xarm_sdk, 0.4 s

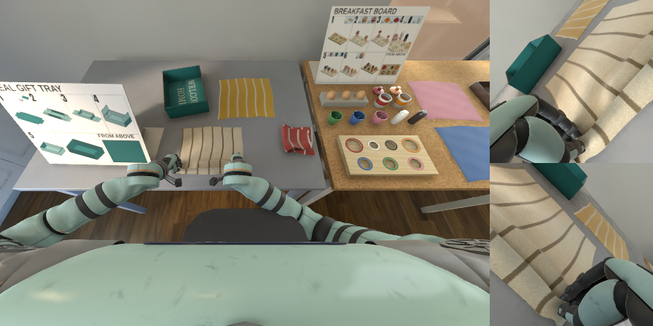R 353 33 814, 2 0 -100, 100 0 2, 0, tips 13 38 102, 18 47 105, 4 46 104. L 349 262 813, 2 0 -100, -100 1 -2, 0, tips 13 -37 102, 17 -46 104, 4 -44 103. Base. Head 0 60. Camera 92 2 1403, 43 0 -90, 0 -100 0
right.set_servo_cartesian([352.9, 32.7, 813.9, 178.6, 0.0, 89.9])
right.set_gripper_position(0)
right.move_thumb(13.2, 37.6, 101.7)
right.move_index(17.6, 47.1, 104.8)
right.move_middle(3.7, 45.6, 103.9)
left.set_servo_cartesian([349.4, 262.5, 812.5, -178.8, 0.0, -90.3])
left.set_gripper_position(0)
left.move_thumb(13.4, -37.3, 101.9)
left.move_index(17.3, -46.3, 104.1)
left.move_middle(3.8, -43.9, 102.9)
base.move(0.0, 0.0, 0.0)
head.move(0.0, 60.3)

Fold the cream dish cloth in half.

right.set_servo_cartesian([356.8, 32.0, 830.8, 179.6, 0.4, 89.6])
right.move_thumb(17.2, 61.6, 88.7)
right.move_index(15.9, 25.9, 94.8)
right.move_middle(3.9, 36.9, 99.9)
left.set_servo_cartesian([351.7, 263.3, 829.7, -179.7, 0.0, -90.3])
left.set_gripper_position(6)
left.move_thumb(17.3, -62.2, 88.1)
left.move_index(16.4, -27.1, 95.0)
left.move_middle(3.7, -37.0, 100.0)
